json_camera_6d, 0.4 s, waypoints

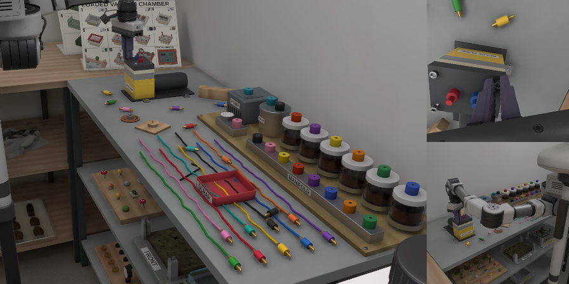R -301 -309 1949, -5 91 41, -76 -30 58, 8. Base. Camera 680, 5 -91 -41
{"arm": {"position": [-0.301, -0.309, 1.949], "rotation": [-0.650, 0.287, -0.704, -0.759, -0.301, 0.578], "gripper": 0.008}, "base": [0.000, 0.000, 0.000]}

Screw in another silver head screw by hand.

{"arm": {"position": [-0.301, -0.309, 1.949], "rotation": [-0.711, 0.261, -0.653, -0.702, -0.324, 0.634], "gripper": 0.023}, "base": [0.000, 0.000, 0.000]}
